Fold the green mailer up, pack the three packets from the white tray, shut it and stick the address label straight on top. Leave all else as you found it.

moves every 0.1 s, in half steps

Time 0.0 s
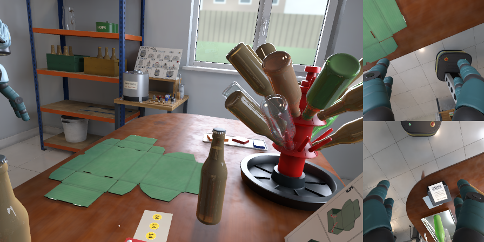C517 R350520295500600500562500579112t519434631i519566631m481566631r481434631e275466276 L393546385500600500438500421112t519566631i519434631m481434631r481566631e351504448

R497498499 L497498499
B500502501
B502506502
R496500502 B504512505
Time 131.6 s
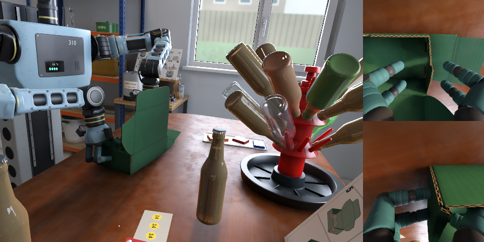C517 R446593425523597492544497590003t519504603i519523612m481523611r481504602e382532374 L474574474500600500544500590061t519538621i519462621m481462621r481538621e475492546

hold
L495494473482498505500t500493494i500507494m500507494r500493494
L490490446465498511500
L486486426451496514500t500493494i500507494m500507494r500493494
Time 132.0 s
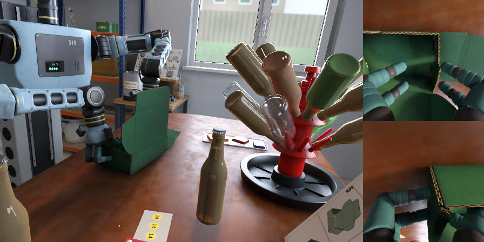C517 R446593425523597492544497590003t519504603i519523612m481523611r481504602e382532374 L473573468497599489544511589049t519532616i519467617m481468616r481533616e475493546

L485486420446496517500t499494495i500506495m500506495r500494495
L486484417443496516500i500505496m500505496r500495496
L486486417441496517500t500496496i500504496m500504496r500496496
L485486415441496517500i500503497r500497497
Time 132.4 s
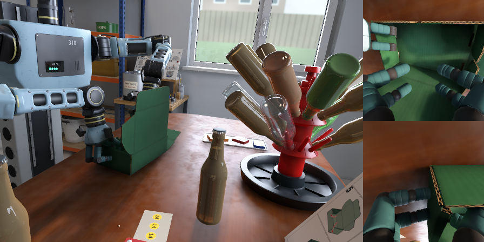C517 R446593425523597492544497590003t519504603i519523612m481523611r481504602e382532374 L470570454488591460539541582038t518527611i519473612m481473612r481527612e475498550

L485486415441496517500t500497497i500502497m500502497r500498497
L483488414444496518500t500497499i500502498m500503498r500497498
L481492415449496515500t500496499i500503498m500503498r500497498
L478498414461496511500t500495500i500504499m500504499r500496499
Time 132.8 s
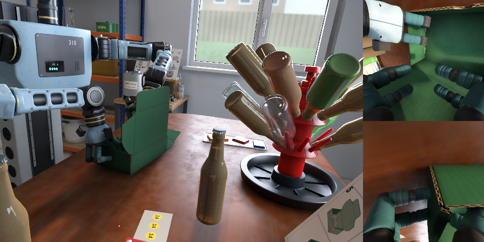C517 R446593425523597492544497590003t519504603i519523612m481523611r481504602e382532374 L468568440482574436533566567031t518523609i519475609m481476609r481524609e476506550

L474504415472498508500t500495500i500504500m500505500r500495500e507524444
Rt500510488i500479489m500477481r500515482 L473512417t500495500i500505500m500505500r500495500e507512431
L470514421t500495500i500505500m500505500r500495500e504510421
L472514429t500495500i500505500m500505500r500495500
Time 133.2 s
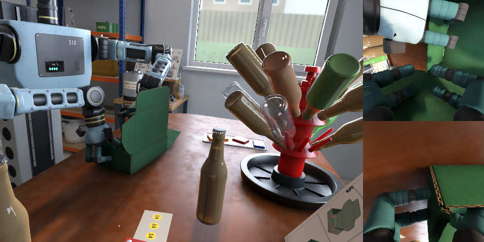C517 R446593425523597492544497590003t519504603i519523612m481523611r481504602e382532374 L463570426480568429531573561020t518517609i519481609m481481609r481519609e477509540

L475512439t500495500i500505500m500505500r500495500
L483510459t500495500i500505500m500505500r500495500
Lt500495500i500505500m500505500r500495500
Lt500495500i500505500m500505500r500495500
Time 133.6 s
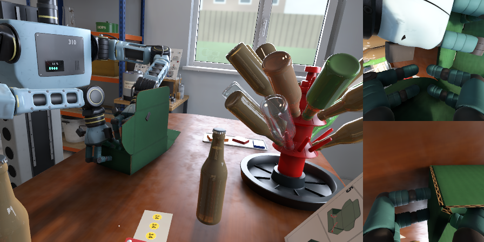C517 R446593425523597492544497590003t519504603i519523612m481523611r481504602e382531374 L461571420480568429530573561008t518511609i519486609m481487609r481513609e477510531

Lt500495500i500505500m500505500r500495500
Lt500495500i500505500m500505500r500495500
Lt500495500i500505500m500505500r500495500
L498504501t500497500i500505500m500505500r500495500
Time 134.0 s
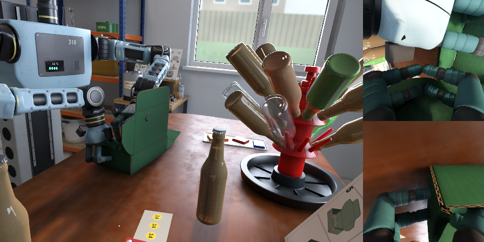C517 R446593425523597492544497590003t519504603i519523612m481523611r481504602e382531374 L461571419480568429530573561000t518505609i519491610m481492609r481508609e477510531

L497514499500498500500t500499500i500503500m500502500r500497500
L496522497t500498498i500503497m500502498r500497498
L495528496i500503497m500502498
L496528497500498500500t500497498
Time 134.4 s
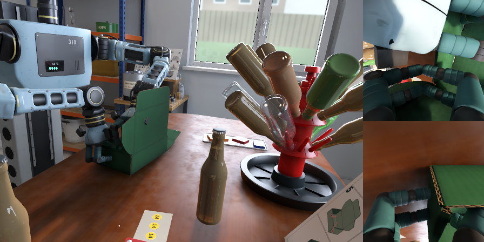C517 R446593425523597492544497590003t519504603i519523612m481523611r481504602e382531374 L460575419481568429530573562000t519505609i519492609m481493609r481506609e476512530

L497528499
L498526501
L498524501t500498499
L498520501t500499499
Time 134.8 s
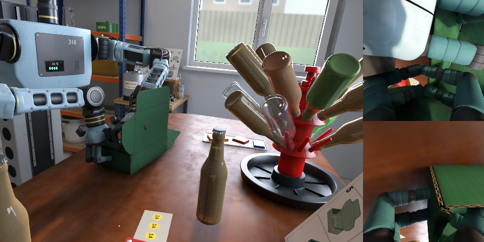C517 R446593425523597492544497590003t519504603i519523612m481523611r481504602e382531374 L460578419481568429529573562000t518502607i519491609m481493609r481506609e476514529

L498516501t500495496i500511491m500510492r500490492
Lt500492493i500518483m500517484r500483484
Lt500491491i500521478m500519479r500481479
Lt500493493i500519481m500517482r500483482
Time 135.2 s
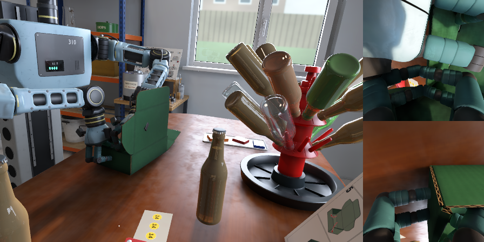C517 R446593425523597492544497590003t519504603i519523613m481523611r481504602e382531374 L461579419481568429529573562000t518501604i519492607m481495607r481504607e476514529

Lt500496496i500515486m500513487r500488487
Ri500482492m500478484r500514483 L498508501t500499499i500510492m500508492r500492492
Rt500508492i500486494m500482488r500512487 L498512501t500502501i500505495m500504495r500497495
Rt500506493i500490495m500487492r500509490 L499518503t500505503i500500499m500499499r500501499
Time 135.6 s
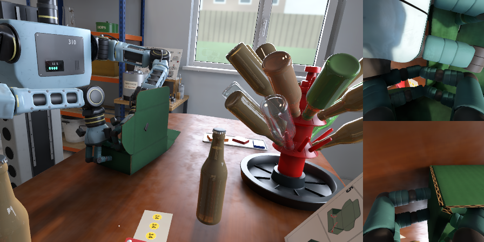C517 R446593425523597492544497590003t519504603i519523613m481523611r481504602e382531374 L460580419481568429529573562000t518501603i519491607m481495607r481506607e476514529

Rt500504496i500493496m500491494r500507493 L499522503i500501500
R499508503t500503499i500494497m500492496r500505497 L499526503t500504505i500503500
Rt500501501i500495497m500494497r500504499 Lt500503506m500502500r500499501
Ri500496497m500494497r500502500 Li500505500
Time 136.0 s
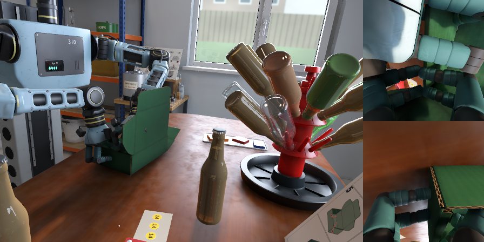C517 R446593425523597491544497590004t519504603i519525612m481525611r481504601e382532374 L461581419481568429529573562000t518500602i519490608m481493607r481505605e476515529

R499506503t500500502m500495497r500502501 Lt500503506i500505499r500499501
Ri500497498r500501502 Lm500503499r500499501
Lt501503506i500507497m500504498
Rt500500501m500496498 Li500507497
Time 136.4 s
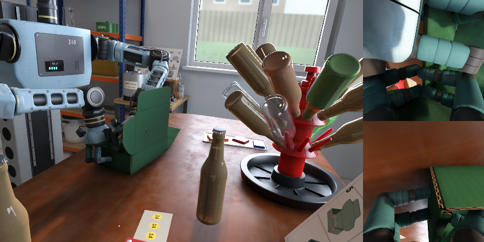C517 R446593425523597491544498590005t519504604i519525612m481525611r481504603e382532374 L461581419481568429529573562000t519499601i519489609m481493608r481504605e476515529

hold
Rr500501501 Li500508497r500499501
Ri500498498 Lt499503506m500505498
R499502503i500499499m500498499r500501500 L500498509t499505506i500507497m500503499r500501502
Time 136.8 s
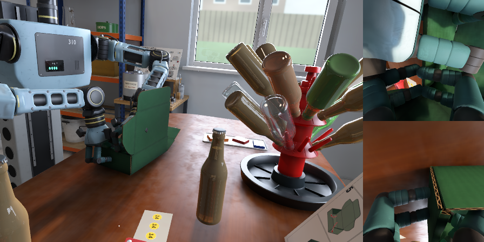C517 R446593425523597491544498590006t519503605i519525611m481525611r481503603e382532374 L461581419481568429529573562000t519498602i519488610m481493609r481504606e476516529

R499498503i500500501m500501500r500501500 L507460526t499513508i500499498m500495500r500509503
R498494501t500498500i500502502m500501501r500498500 L515436555t500520507i500490499m500486500r500517503
R498490501t500496500i500505505m500503503r500496500 L526428590t500520504i500486499m500483500r500519502
R497488504t500484501i500513513m500512511r500483502 L531444619504502498500t500516501
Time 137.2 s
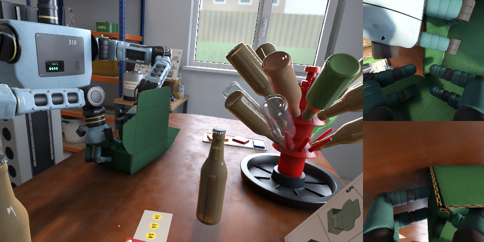C517 R446592425522597491544498590012t519500605i519528615m481527612r481501604e382532374 L464573428481568429529573562022t519518609i519480609m481480609r481520609e477511538

R497488504t500474506i500522518m500526521r500469508 L532464635512506496500i500493500
R499490503t500464518i500528515m500525518r500462519 L530476640521510496500e480474609
Rt500472516i500518508m500514510r500473516 L528486641527512495500
Ri500508502r500482511 L528490641530512493500
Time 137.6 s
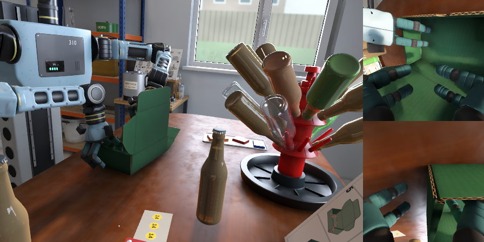C517 R446591425522597491544498590073t519465622i519554631m481551631r481466620e383531374 L469569451481576437534565568033t519525609i519475609m481476609r481525609e474507557

Rt500493503i500502500m500496500r500491505 L526492642531512495500
R501498502499500503500t500497501i500499500m500493500 L527494644531512495500
R505496504499500507500m500491495 L530496644529512496500
R510492506499500512500i500498500m500492492 L535498642525510496500
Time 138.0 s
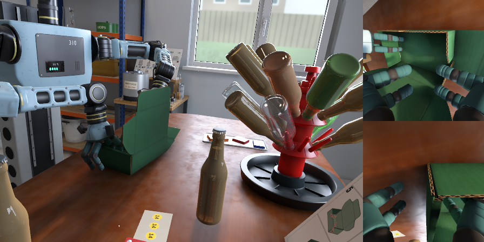C517 R447591426520597491544499590077t519460623i519554631m481544629r481460624e384531374 L475568474480585451540552575033t519525609i519475609m481475609r481525609e468505571

R514490509499500516500i500495500 L545502639517508498500
R516488510499500516500i500492500 L551506638
R516488510498500517500i500490498 L557510635503504501500
R516488510498500517500i500490493 L557510631499502503500
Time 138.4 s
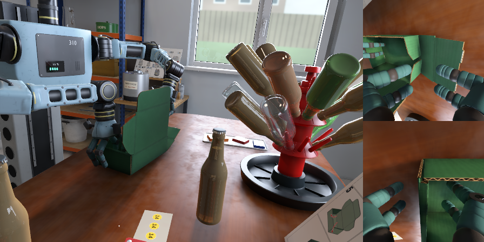C517 R449589427511599490544504590069t519460624i519545630m481540623r481460624e389531377 L483569496479587456543549576033t519525609i519475609m481475609r481525609e458506584

R514490511499500516500i500493493 L551510620
R514490511499500516500 L540508594498500501500
R514490509499500516500 L523504558
R514488509498500514500
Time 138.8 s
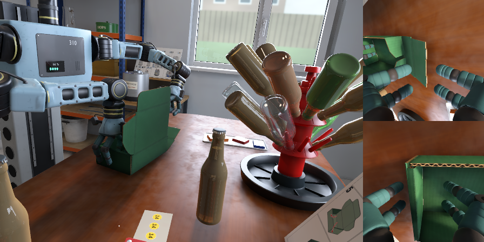C517 R452587429502599489543509590064t519460624i519540624m481540623r481460624e395530381 L490571510478586454542550575033t519525609i519475609m481475609r481525609e451507591

R513488507498500514500
R511490508499500512500
hold
R503502501500500504500
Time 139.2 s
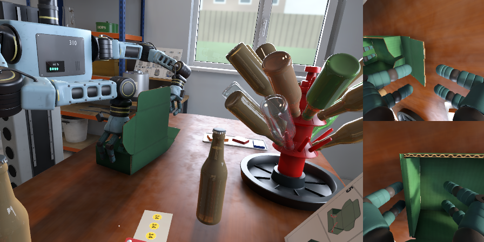C517 R454586430495599489543512590064t519460624i519540624m481540623r481460624e399529384 L490571511479586455542550576033t519525609i519475609m481475609r481525609e451507591

R500514500
R497526499
R497532499
R497534499
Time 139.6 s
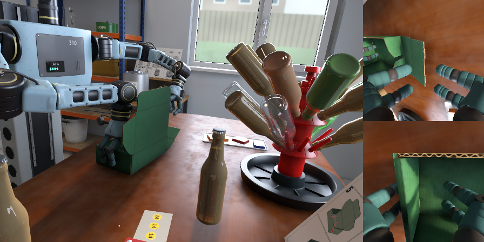C517 R454590430494599489543512590064t519460624i519540624m481540623r481460624e400531385 L490571511479587455542550576033t519525609i519475609m481475609r481525609e451507591

R497534499
R497528499
R497518499
hold
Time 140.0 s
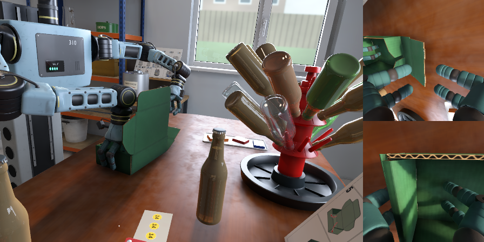C517 R454593430495599490543511590062t519460624i519538623m481539623r481460624e399532385 L490571511479587455542550576033t519525609i519475609m481475609r481525609e451507591

Rm500501501
hold
Ri500503502m500502502
hold
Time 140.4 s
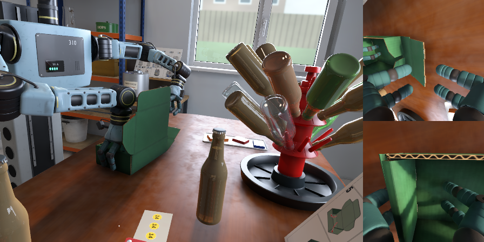C517 R454593430496600491543510590062t519460624i519538623m481539623r481460624e399532385 L490571511479587455542550576033t519525609i519475609m481475609r481525609e451507591

hold
Ri500504502m500503502 L498498496
hold
Rm500503502 L500498496
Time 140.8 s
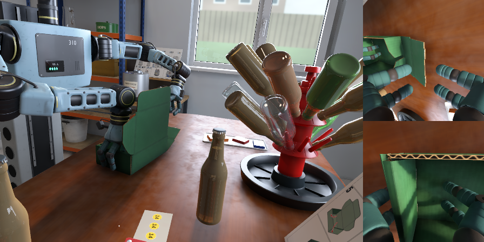C517 R454593430496600491543510590062t519460624i519539623m481539623r481460624e399532385 L490571510479587455542550576033t519525609i519475609m481475609r481525609e451507591

Ri500504502
Ri500505502m500503502
hold
Ri500505502
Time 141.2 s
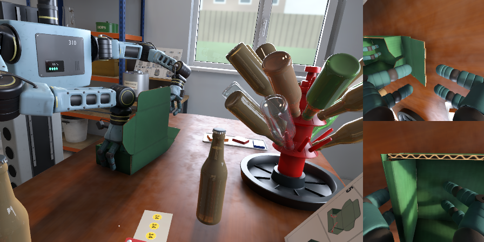C517 R454593430496600491543510590062t519460624i519539623m481539623r481460624e399532385 L490571510479587455542550576033t519525609i519475609m481475609r481525609e452507590

Rm500504502 L498496496500504500500
L496482479504524500500
Ri500506502e507504510 L494470463508544498500e550482454
Rm500504502 L495478455511556499500
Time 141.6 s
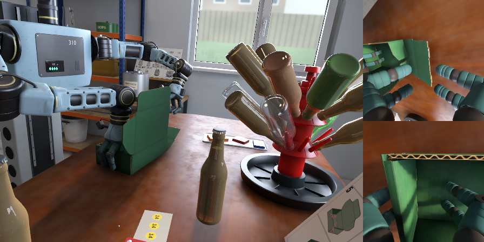C517 R454592430496600491543510590062t519460624i519539624m481539624r481460624e399532385 L489568507473588460553548570033t519525609i519475609m481475609r481525609e455506588

L499500462510552497500
L501536481506536499500
Rm500504502 L504564498
Ri500506502 L505578504
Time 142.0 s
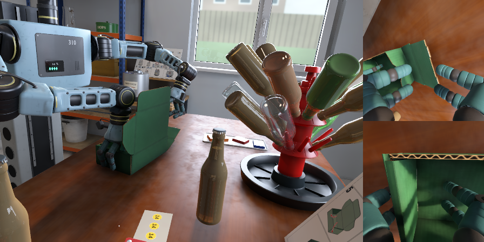C517 R454592430496600491543509590063t519460624i519539624m481540624r481460624e398532385 L489574504466589469566546560033t519525609i519475609m481475609r481525609e462505580

L503580505
Ri500507501 L501568502
L499554498
Rm500505501 L494534488
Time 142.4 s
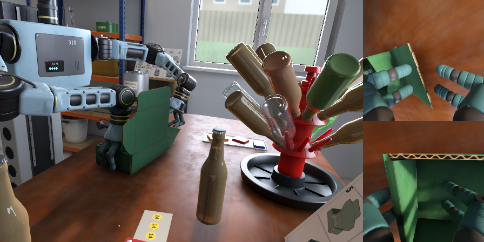C517 R454592430496600491543509590063t519460624i519539624m481540624r481460624e398532385 L490585505466589469566546559033t519525609i519475609m481475609r481525609e464508578

L488518477
L483506468
Ri500507501 L482500466
L482498465
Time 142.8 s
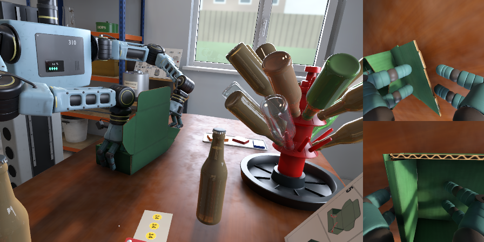C517 R454592430496600491543509590063t519460624i519540624m481540624r481460624e398532385 L487586500466589469566546560033t519525609i519475609m481475609r481525609e465509576

L482498462500496500500
Rm500504501 L483498455497474504500e505496493
L484492447494450505500e497494506
L486476447490440507500e488490520
